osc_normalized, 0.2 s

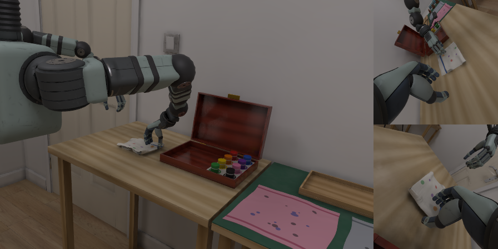R 540 -45 32, 0 4 -100, -3 100 4, 46, tips 13 10 104, 18 69 105, 3 69 105, -10 69 102. L 525 185 132, 0 0 -100, -38 93 0, 40, tips 12 -13 104, 17 -66 105, 3 -66 105, -11 -66 102. Base. Camera -276 -797 470, 77 56 -30, 61 -79 8

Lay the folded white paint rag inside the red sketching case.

[0.001, 0.003, -0.076, -0.002, 0.004, -0.003, -0.15, 0.000, 0.000, 0.000, 0.000, 0.000, 0.000, 0.000, 0.000, 0.000, 0.000, 0.000, 0.000, 0.000, 0.000, 0.000, 0.000, 0.000, 0.000, 0.00, 0.000, 0.000, 0.000, 0.000, 0.000, 0.000, 0.000, 0.000, 0.000, 0.000, 0.000, 0.000, 0.000, 0.000, 0.000]
